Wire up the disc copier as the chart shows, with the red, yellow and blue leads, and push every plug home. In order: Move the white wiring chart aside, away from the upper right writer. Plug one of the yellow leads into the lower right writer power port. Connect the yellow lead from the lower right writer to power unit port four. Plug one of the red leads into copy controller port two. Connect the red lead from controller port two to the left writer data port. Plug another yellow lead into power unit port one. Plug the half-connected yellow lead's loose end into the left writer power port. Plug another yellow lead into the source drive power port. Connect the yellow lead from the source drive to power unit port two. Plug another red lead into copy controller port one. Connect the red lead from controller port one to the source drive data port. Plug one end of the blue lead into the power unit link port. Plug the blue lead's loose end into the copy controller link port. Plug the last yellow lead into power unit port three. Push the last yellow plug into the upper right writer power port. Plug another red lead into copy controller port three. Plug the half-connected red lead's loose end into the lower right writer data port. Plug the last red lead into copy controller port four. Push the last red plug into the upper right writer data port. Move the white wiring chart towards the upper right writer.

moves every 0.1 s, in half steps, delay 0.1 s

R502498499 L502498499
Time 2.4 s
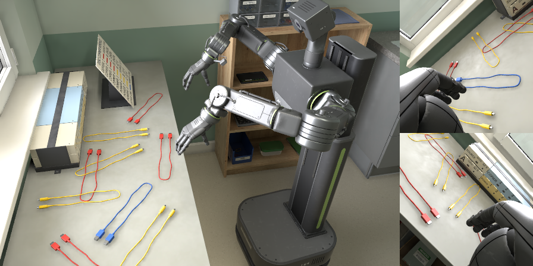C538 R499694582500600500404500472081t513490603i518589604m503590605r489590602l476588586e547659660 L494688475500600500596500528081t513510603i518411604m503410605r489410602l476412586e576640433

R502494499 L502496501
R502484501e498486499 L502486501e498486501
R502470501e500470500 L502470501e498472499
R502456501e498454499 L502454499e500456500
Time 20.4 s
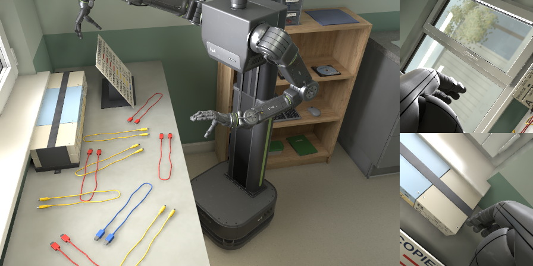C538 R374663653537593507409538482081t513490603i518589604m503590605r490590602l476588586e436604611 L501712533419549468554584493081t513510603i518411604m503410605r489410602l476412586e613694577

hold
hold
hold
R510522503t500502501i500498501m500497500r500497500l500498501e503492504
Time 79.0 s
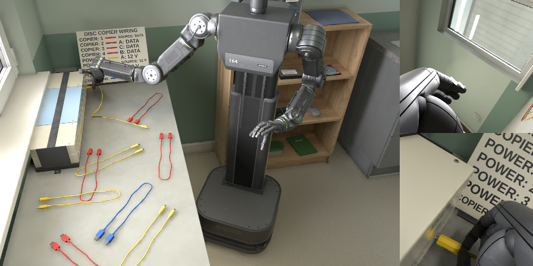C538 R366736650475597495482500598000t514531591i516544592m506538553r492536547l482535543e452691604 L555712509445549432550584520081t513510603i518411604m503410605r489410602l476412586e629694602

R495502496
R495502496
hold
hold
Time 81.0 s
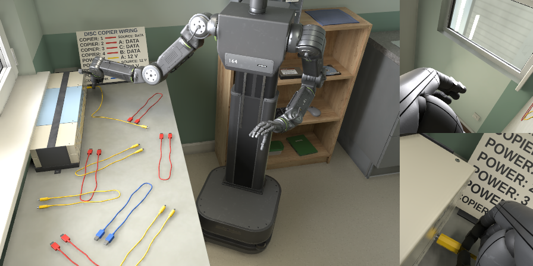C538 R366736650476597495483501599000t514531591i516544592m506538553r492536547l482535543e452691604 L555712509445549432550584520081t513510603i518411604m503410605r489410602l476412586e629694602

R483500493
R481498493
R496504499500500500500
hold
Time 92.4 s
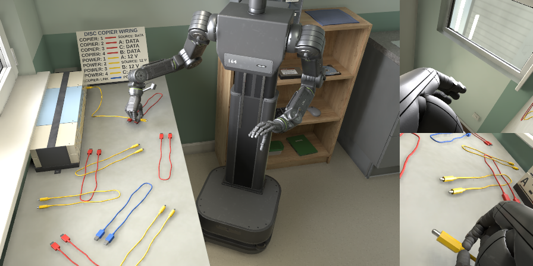C538 R433737577520598491458500409000t515531590i516543592m505538553r491534548l482534543e491693648 L554712509445549432551584520081t513510603i518411604m503410605r489410602l476412586e629694602

R480482512500538500500
R475484516498542499500
R471486519498544499500
R469490518499546502500
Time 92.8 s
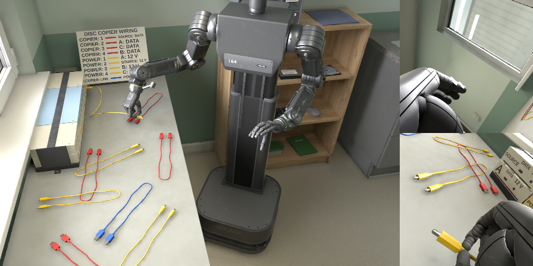C538 R429734580517598486438500422000t515531590i516543592m505538553r491535547l482535542e495694647 L554712509445549432551584520081t513510603i518411604m503410605r489410602l476412586e629694602

R469490518499546502500e515504495
R470492516499544502500e507498503
R469494518500544500500e501492509
R467494517500544500500e504504495
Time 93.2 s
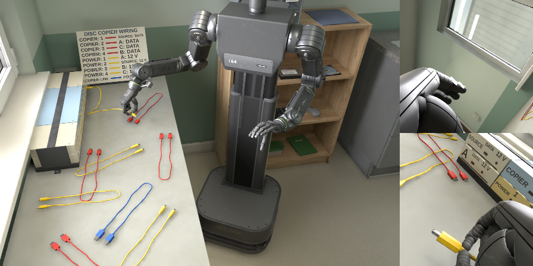C538 R423732583512597481418499443000t515531590i516543592m505538553r491535547l482535542e498695646 L554712509445549432551584520081t513510603i518411604m503410605r489410602l476412586e629694602

R467494517499544502500e503506493
R468496515499544502500e501508492
R470496516499544502500e496504494
R470498516500546500500e493506491
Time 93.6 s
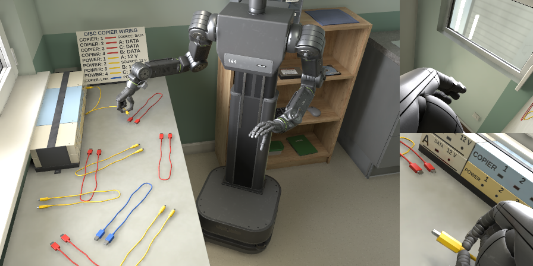C538 R417731586506597478405498468000t515531590i516543592m505538553r491535547l482535542e498696645 L554712509445549432551584520081t513510603i518411604m503410605r489410602l476412586e629694602

R470498516500546500500e495512481
R468498515500544500500e491512484
R468498515499544502500e489514479
R468500515499544502500e491520469
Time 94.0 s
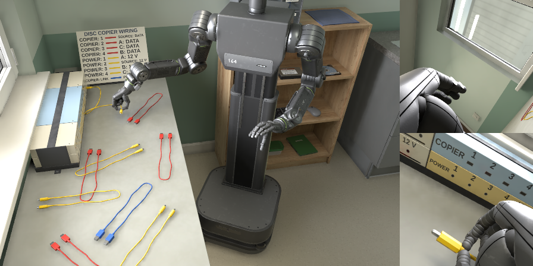C538 R411731590500597476400499496000t515531590i516543592m505538553r491535547l482535542e497697643 L554712509445549432551584520081t513510603i518411604m503410605r489410602l476412586e629694602

R469500514499544502500e493526457
R471500514500544500500e488522459
R471502514500546500500e483518461
R469502514500546500500
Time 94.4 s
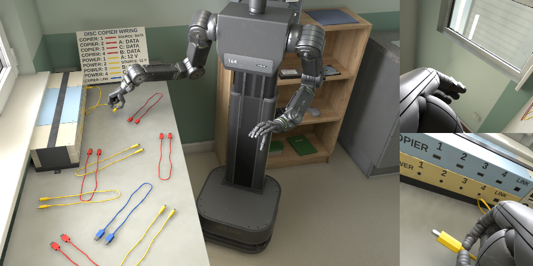C538 R405731593493597477403499524000t515531590i516543592m505538553r491535547l482535542e495701637 L554712509445549432551584520081t513510603i518411604m503410605r489410602l476412586e629694602

R468502515500544500500
R469502514500544500500
R469504514500544500500
R468504511502546501500
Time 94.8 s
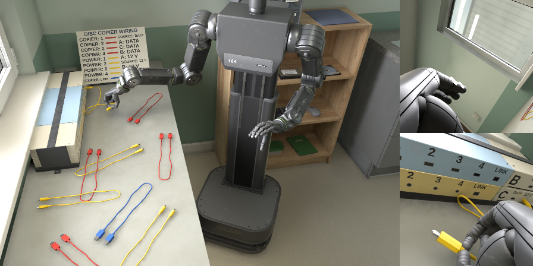C538 R398732595486597479414499551000t515531590i516543592m505538553r491535547l482535542e492704629 L554712509445549432551584520081t513510603i518411604m503410605r489410602l476412586e629694603

R468504511502546501500e477520422
R468504511500544500500e483524388
R469508509500544500500e484520371
R471510508500544500500e479510378
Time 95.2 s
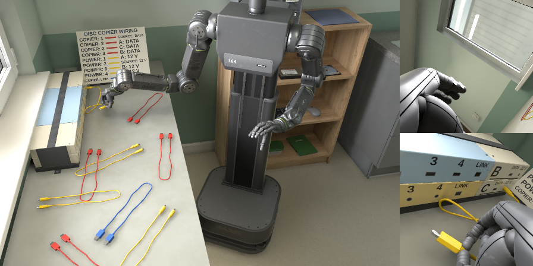C538 R392733598481597483432499573000t514531590i516543592m505538553r491535547l482535542e487708615 L554712509445549432551584520081t513510603i518411604m503410605r489410602l476412586e629694602

R472512506500544500500e470498396
R470512505500544500500e461488412
R470514505500544500500e457482423
R468514505502546501500e453474422
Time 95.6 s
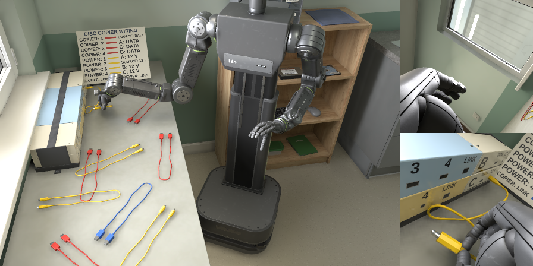C538 R386735600477597488455500589000t514531590i516543592m505538553r491535547l482535542e482708595 L554712509445549433551584520081t513510603i518411604m503410605r489410602l476412586e629694602

R471516502502544501500e452468419
R477514498500536500500e457468428
R484512496500528500500e468472445
R492506499500516500500e481482467
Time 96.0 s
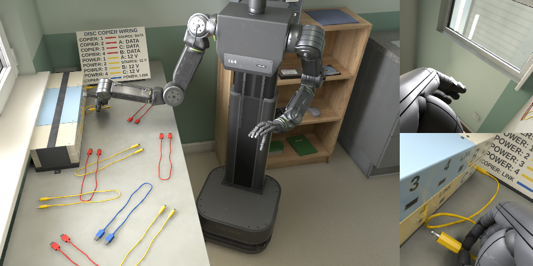C538 R381738600474596494479500598000t514531590i516543592m505538553r491535547l482535542e474703581 L554712508445549433551584520081t513510603i518411604m503410605r489410602l476412586e629694603

R498502499
hold
hold
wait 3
R503498503
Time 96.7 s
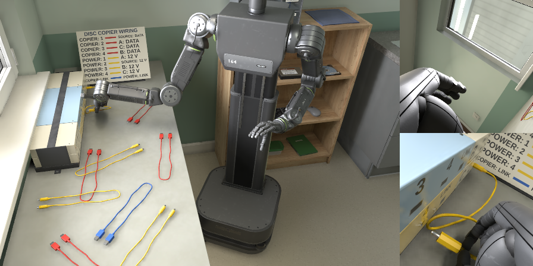C538 R380739600474597496483500599000t514531590i516543592m505538553r491535547l482535542e472701577 L554712508445549433551584520081t513510603i518411604m503410605r489410602l476412586e629694602

hold
hold
hold
R497498501
R493498502e491492490
